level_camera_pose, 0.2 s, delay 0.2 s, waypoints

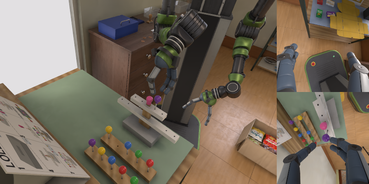R 116 412 502, -9 96 -27, 82 22 53, 35, tips 0 -27 145, 12 26 147, -12 26 147. L 403 750 721, -45 83 -32, -76 -16 63, 126, tips 0 75 145, 12 -74 147, -12 -74 147. Base. Camera 1455, 7 65 76, 99 -10 0
R529603376491596473582522553035t500500500i500500500m500500500 L601687430455583468424484563126t500500500i500500500m500500500 B500500500

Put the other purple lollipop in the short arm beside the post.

R514603368490596472582524553036i500501500 L601687430456583467424484563126
